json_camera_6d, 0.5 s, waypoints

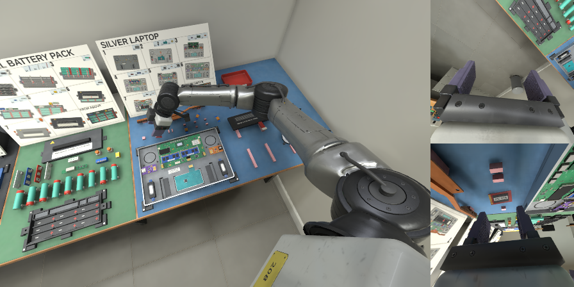R -244 -64 668, -53 54 65, 37 84 -40, 52. L -531 245 185, 0 47 88, 67 -66 35, 94. Base. Head -48 62. Camera 612, 0 -47 -88
{"right": {"position": [-0.244, -0.064, 0.668], "rotation": [0.763, -0.036, 0.645, 0.375, 0.838, -0.397], "gripper": 0.052}, "left": {"position": [-0.531, 0.245, 0.185], "rotation": [-0.743, -0.591, 0.314, 0.669, -0.656, 0.349], "gripper": 0.094}, "base": [0.000, 0.000, 0.000], "head": [-0.838, 1.081]}

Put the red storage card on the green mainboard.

{"right": {"position": [-0.254, -0.049, 0.688], "rotation": [0.739, -0.011, 0.674, 0.373, 0.840, -0.395], "gripper": 0.052}, "left": {"position": [-0.530, 0.245, 0.186], "rotation": [-0.743, -0.590, 0.315, 0.669, -0.657, 0.348], "gripper": 0.094}, "base": [0.000, 0.000, 0.000], "head": [-0.837, 1.081]}
